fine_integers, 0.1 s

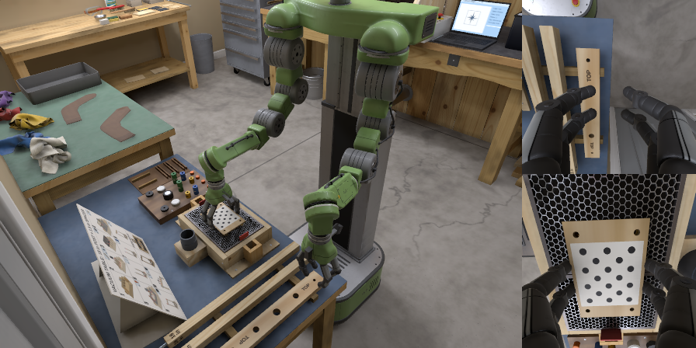R 493 -119 749, 0 0 -100, 100 -1 0, 96, tips 19 -57 147, 18 55 147, -18 55 147, -18 -56 147. L 479 330 820, 0 0 -100, 0 100 0, 36, tips 18 26 146, 18 -26 146, -18 -25 147, -18 26 147. Base. Camera 990 748 1663, -50 -63 -60, -75 66 -6
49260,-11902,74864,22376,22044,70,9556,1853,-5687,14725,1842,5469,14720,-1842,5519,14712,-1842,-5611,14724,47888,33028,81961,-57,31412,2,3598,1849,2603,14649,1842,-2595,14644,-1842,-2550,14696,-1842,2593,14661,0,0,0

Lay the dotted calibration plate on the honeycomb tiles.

49241,-11861,74506,22367,22046,75,8072,1853,-4990,14776,1842,4349,14812,-1842,4324,14763,-1842,-4162,14774,47889,33032,81963,-57,31412,11,3576,1849,2639,14642,1842,-2605,14639,-1842,-2560,14691,-1842,2602,14656,1,4,1
